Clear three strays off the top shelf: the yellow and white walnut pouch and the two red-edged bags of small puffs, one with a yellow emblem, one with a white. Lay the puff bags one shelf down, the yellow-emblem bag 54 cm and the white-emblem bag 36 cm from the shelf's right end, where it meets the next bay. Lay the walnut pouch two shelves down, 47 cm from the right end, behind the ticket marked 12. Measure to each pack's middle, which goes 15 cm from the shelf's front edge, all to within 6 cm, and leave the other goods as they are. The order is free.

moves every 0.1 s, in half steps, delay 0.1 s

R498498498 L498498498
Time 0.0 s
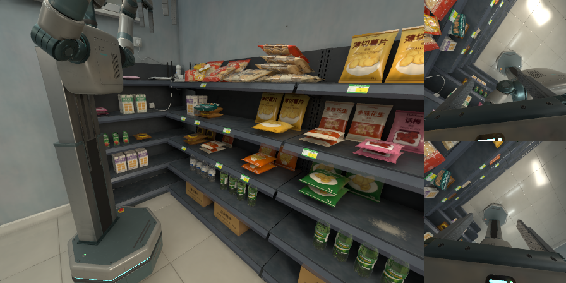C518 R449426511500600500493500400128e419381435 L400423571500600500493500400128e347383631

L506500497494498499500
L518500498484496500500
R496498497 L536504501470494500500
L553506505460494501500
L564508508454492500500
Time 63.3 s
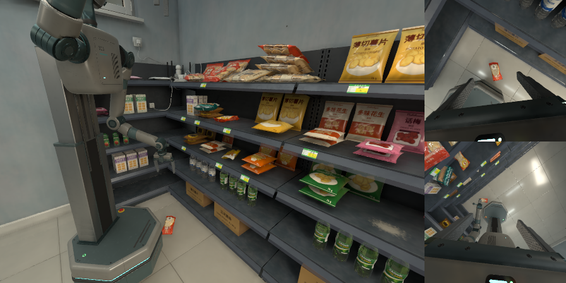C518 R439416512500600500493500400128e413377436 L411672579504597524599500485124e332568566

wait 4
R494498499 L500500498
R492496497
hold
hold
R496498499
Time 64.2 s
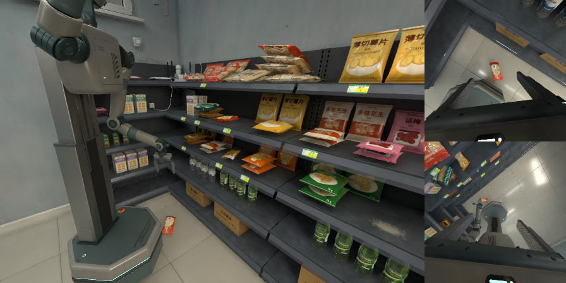C518 R438416512500600500493500400128e412377436 L411672579503597524599500485124e333568565

L500498500
hold
R498500498
R498504498 L498504500
R498512498e498512500 L498510498e502512502
R496520499e498520500 L498520498e500522502
R496528499e498532502 L500528498e500534502
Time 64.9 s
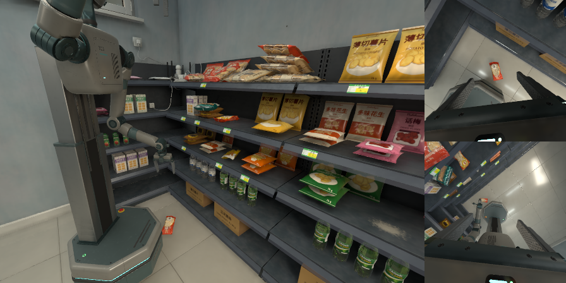C518 R438417512500600500493500400128e412378436 L411673579503597524599500485124e333570566

R496536499e500540502 L500536500e500540500
R498544498e500548502 L500544500e500548500
R498552498e502554500 L500552500e502554500
R498560498e504558499 L498560500e504556499
R496566499e505560495 L498566500e506558499
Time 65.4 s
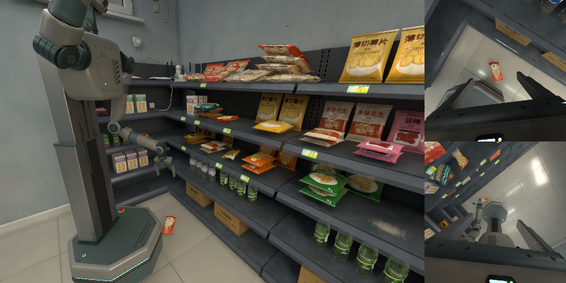C518 R438425512500600500493500400128e412385436 L411681579503597524599500485124e333577566

R496566499e506560497 L498564500e506558499
R496560499e502558498 L500558498e504558499
R498554498e502558500 L500554498e502556500
R498552498e500556502 L500554498e502556500
R496552499e502556502 L500554500e502556500
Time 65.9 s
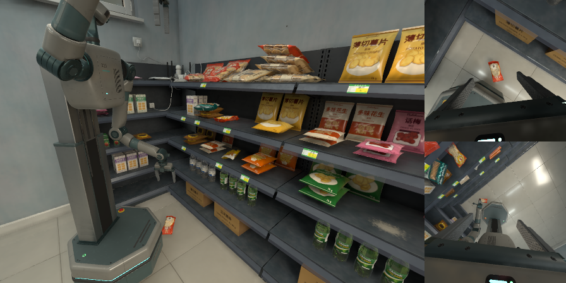C518 R438439512500600500493500400128e413399435 L411695579503597524599500485124e334591566

R496556499e502556500 L500554500e502556500
R496554499e502556500 L498552500e500556500
R498554498e502556500 L498554500e500556500
R498552498e502556502 L498554500e500556500
R498552498e500556502 L500552500e500556500
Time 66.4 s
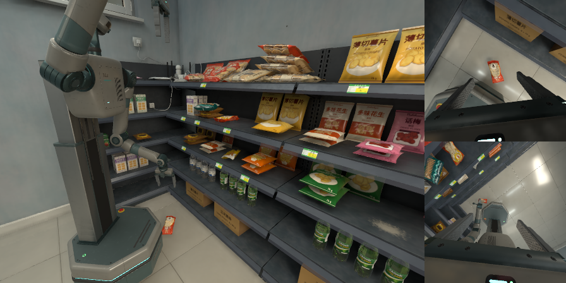C518 R438450512500600500493500400128e413410435 L411706579503597524599500485124e334602566

R498554498e502558500 L500554498e502556500
R496554499e502556500 L500554498e502556500
R496554499e502556500 L500554498e502556500
R496552499e500556500 L500552500e500556500
R498556498e502558500 L498556500e502556500
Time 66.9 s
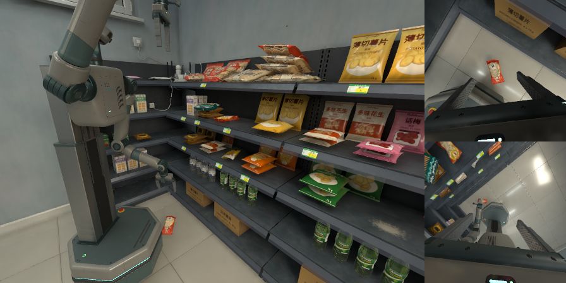C518 R438460512500600500493500400128e413419435 L411716579503597524599500485124e334611566

R498556498e502556500 L498554500e500556500
R498554498e502556500 L498554500e500556500
R498552498e500556502 L500552500e500556500
R496554499e502558500 L500556500e502556500
R496554499e502556502 L500554500e502556500
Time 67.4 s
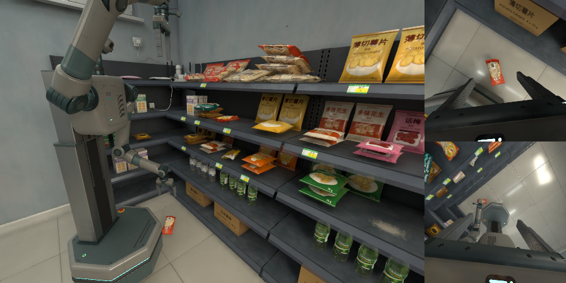C518 R438471511500600500493500400128e413430435 L411727579503597524599500485124e334622566

R498554498e502556502 L500552500e500556500
R498554498e502556500 L500554498e500556500
R498554498e500556502 L498554498e500556500
R496554501e502556502 L498554498e500556500
R498552500e500556502 L500552500e500556500
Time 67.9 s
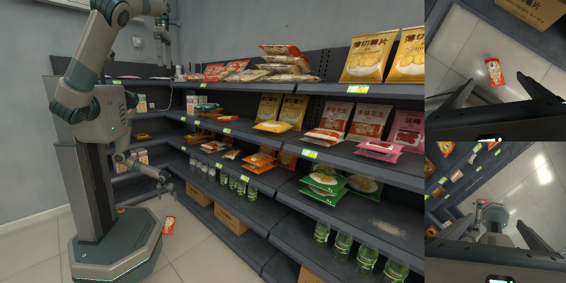C518 R438483511500600500493500400128e413441435 L411739579503597524599500485124e334633566

R498554498e502558500 L500554500e502556500
R498556498e502558500 L500554500e502556500
R498554498e502556500 L500554500e502556500
R496552499e500556502 L500552500e500556500
R496554499e500556500 L500554500e500556500
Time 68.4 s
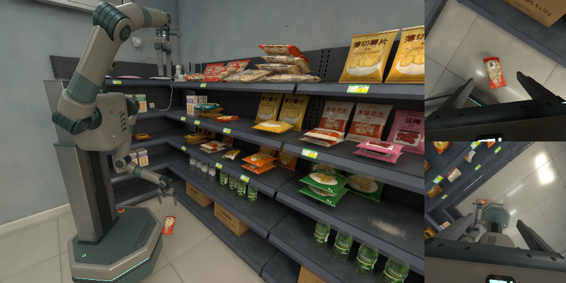C518 R438495511500600500493500400128e413455435 L411751579503597524599500485124e334647566

R496554499e500556500 L498554500e500556500
R498554498e502556500 L498554500e500556500
R498552498e502556502 L498552500e500556500
R498554498e502556502 L500554500e500556500
R498552500e500556502 L500552500e500556500
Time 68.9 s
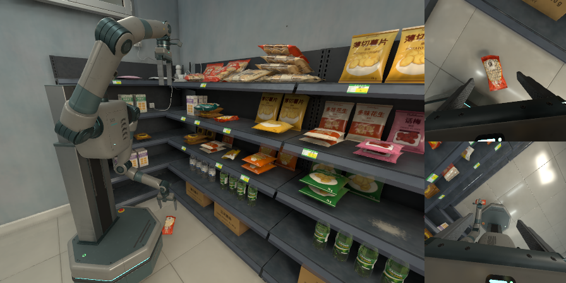C518 R438505511500600500493500400128e413464435 L411761579503597524599500485124e334656566

R498548500e499556504 L500548500e498556500
R498540500e499552506 L500540500e496552501
R498530498e499542504 L500532498e496542501
R498522498e500530502 L500522498e498530500
R496514499 L500514500
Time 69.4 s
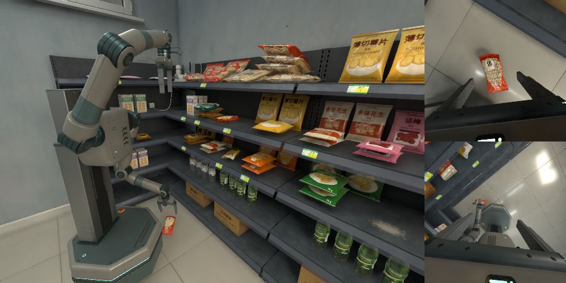C518 R438515512500600500493500400128e412475436 L411771579503597524599500485124e333668566

hold
hold
hold
hold
L495518509504492499500
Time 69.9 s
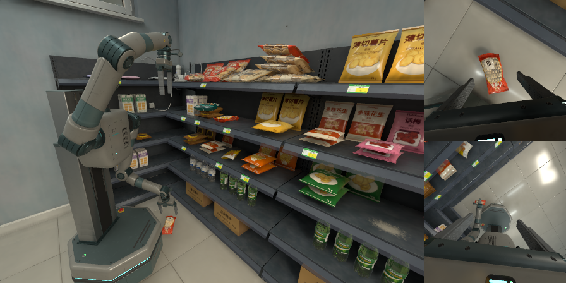C518 R438516512500600500493500400128e412476436 L411772579503597524599500485124e333668566

L492540519510482499500
L488570528516472500500
L488594534520466499500
L488612530518470500500
L491618521514476498500
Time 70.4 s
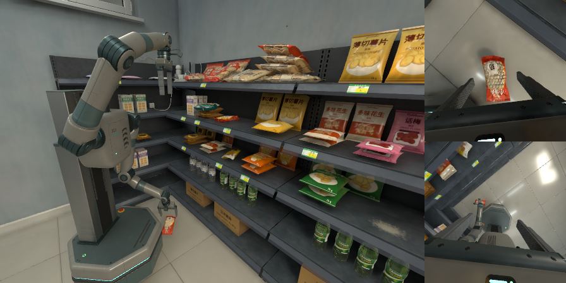C518 R438516511500600500493500400128e412476436 L409786584498594534600501503124e343671560

L494610513508486499500
L495598507504492499500
L496578503502496500500
L496560501
L496538499
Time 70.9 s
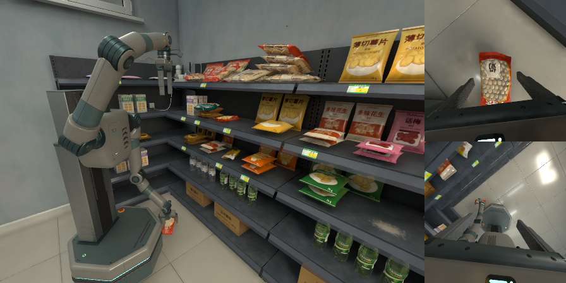C518 R438516512500600500493500400128e412476436 L408806586496593537600500510124e365672560

L498520498
hold
L500502500500500500460
L500500500500500500460
L500498500500500500460
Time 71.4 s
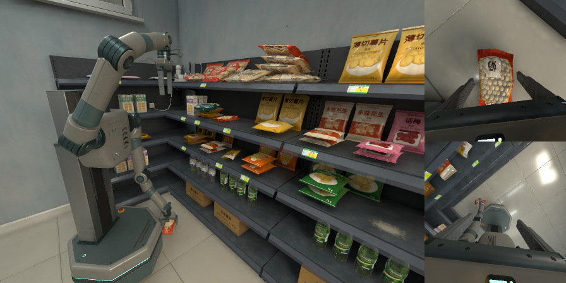C518 R438516511500600500493500400128e412476436 L408808586496593537600500510094e370671561

L500498500500500500460
L500498500500500500490
L500498500500500500490
L500498500500500500490
L500498500500500500490
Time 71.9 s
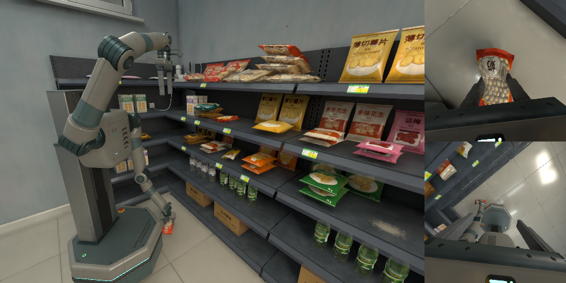C518 R438516511500600500493500400128e412476436 L408808586496593537600500510048e370671561

L500498500500500500496
hold
hold
hold
L500500500
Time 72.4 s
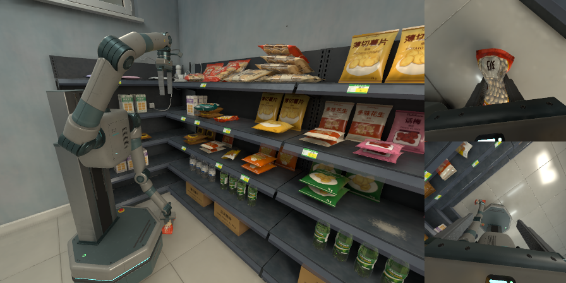C518 R438516511500600500493500400128e412476436 L408808586496593537600500510045e370671561

hold
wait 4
L500480500
L502460500
L502434502e405504499
R498498498 L504414503
